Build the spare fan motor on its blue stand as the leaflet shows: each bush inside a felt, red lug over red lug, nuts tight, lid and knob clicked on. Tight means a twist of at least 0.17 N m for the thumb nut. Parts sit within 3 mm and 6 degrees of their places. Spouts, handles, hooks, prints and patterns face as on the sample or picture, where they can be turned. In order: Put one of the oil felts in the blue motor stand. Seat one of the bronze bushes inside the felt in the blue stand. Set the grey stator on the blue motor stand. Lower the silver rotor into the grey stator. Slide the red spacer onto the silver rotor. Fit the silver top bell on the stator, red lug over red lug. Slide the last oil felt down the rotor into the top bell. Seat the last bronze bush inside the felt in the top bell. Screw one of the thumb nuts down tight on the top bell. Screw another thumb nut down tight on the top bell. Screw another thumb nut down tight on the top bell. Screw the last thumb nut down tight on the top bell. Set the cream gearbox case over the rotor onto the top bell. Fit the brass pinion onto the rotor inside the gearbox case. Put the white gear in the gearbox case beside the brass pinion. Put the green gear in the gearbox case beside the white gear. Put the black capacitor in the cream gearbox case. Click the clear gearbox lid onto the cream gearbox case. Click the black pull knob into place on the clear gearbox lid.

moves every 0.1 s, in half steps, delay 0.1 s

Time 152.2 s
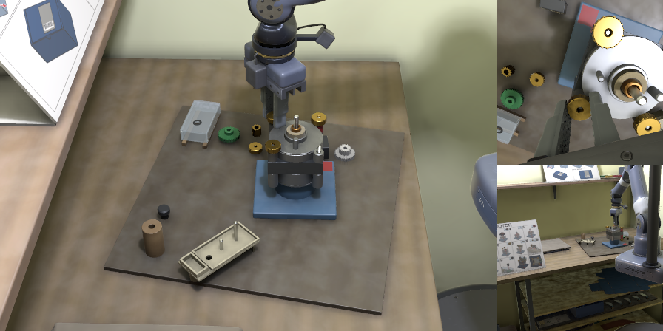C541 R509703512501600500545500411022e576595498

R502502502500612500500
R502502502500612500500
R502502502500612500500
R502502502500612500500
R502502502500610500500
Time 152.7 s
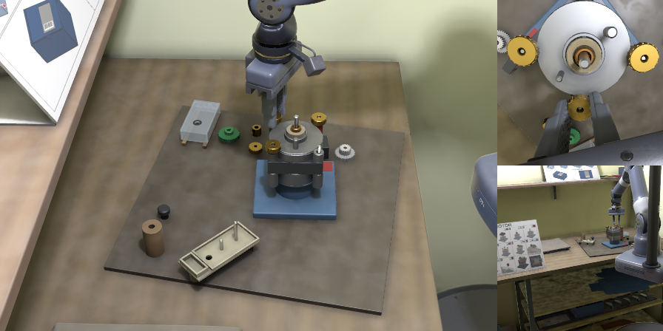C541 R509703512501600500445501417022e576595498

R502502502500608500500
R502502502500610500500
R502502502500610500500
R502502502500610500500
R502502502500612500500
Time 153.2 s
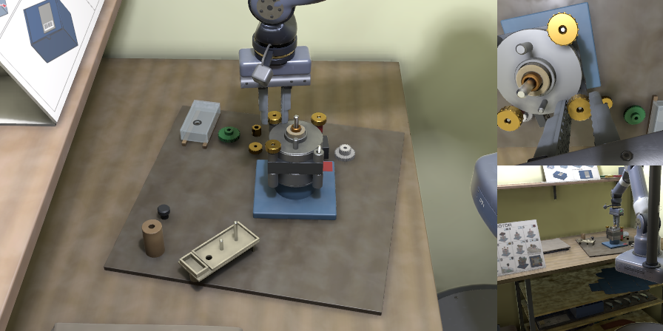C541 R509703512501600500400501505022e576595498

R502502502500610500500
R502502502500610500500
R502502502500610500500
R502502502500606500500
R502502502500578500500
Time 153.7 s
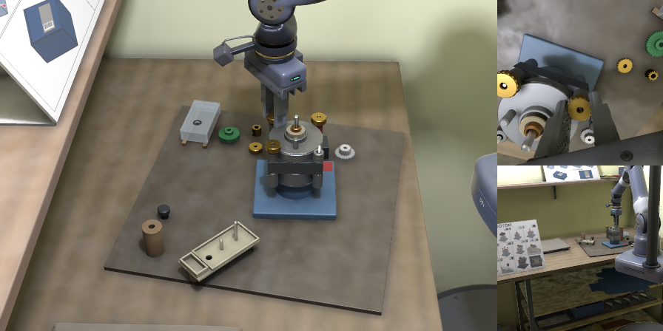C541 R509703512501600500454500589022e576595498

R502502502500548500510
R502502502500522500500
hold
hold
R500498498500492500500
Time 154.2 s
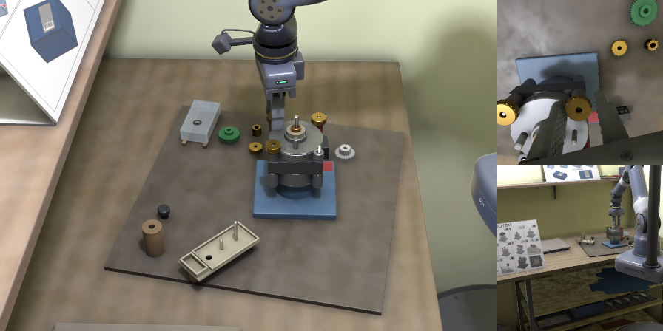C541 R509703513501600500483500599032e576595498

R500498500500454500500
R500498500500412500500
R502498500500392500500
R502496500500390500500
R502496500500390500500
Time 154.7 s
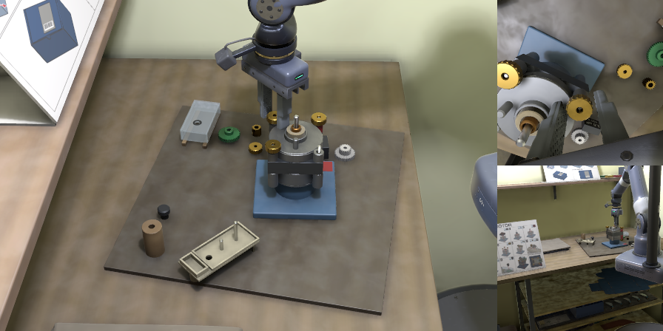C541 R509703513501600501427500569032e576595498

R500496500500388500500
R502498500500388500500
R502500500500390500500
R502500500500390500500
R500498500500390500500
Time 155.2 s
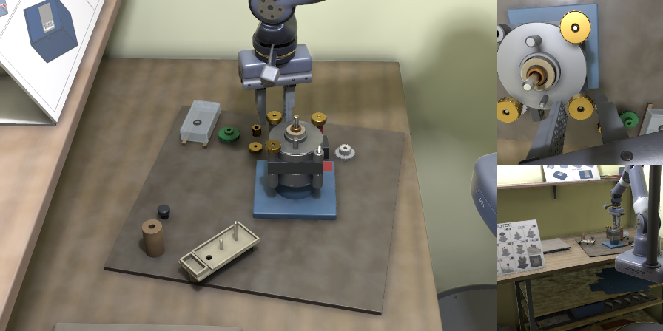C541 R509703513501600501404501472032e577595498

R500498500500390500500
R502500500500388500500
R502500500500388500500
R500498502500390500500
R500498502500390500500
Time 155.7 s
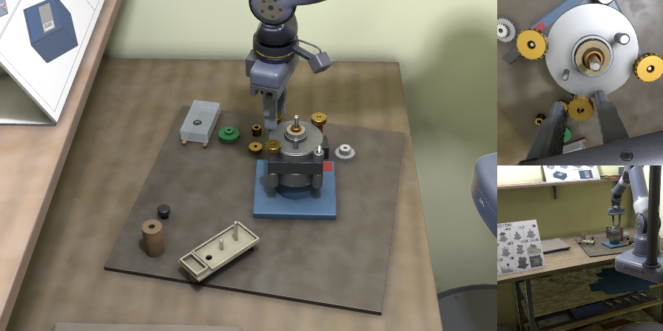C541 R509703512500600501476501403032e577595498

R502500500500390500500
R502500500500390500500
R502498500502390500500
R500498500502390500500
R500500500500390500500
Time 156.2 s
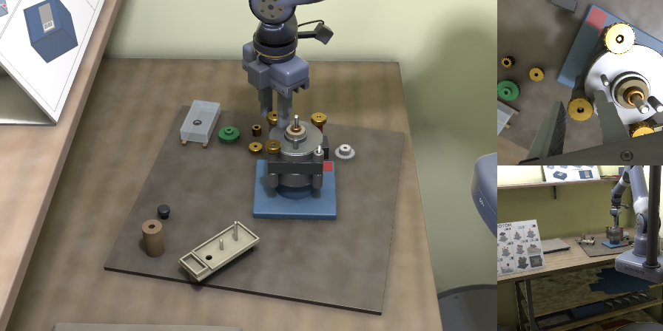C541 R509702513500600501572500430032e577595498

R502500500500388498500
R502498500500396500500
R502498500500422500500
R502500502500454500500
R500500500500478500500
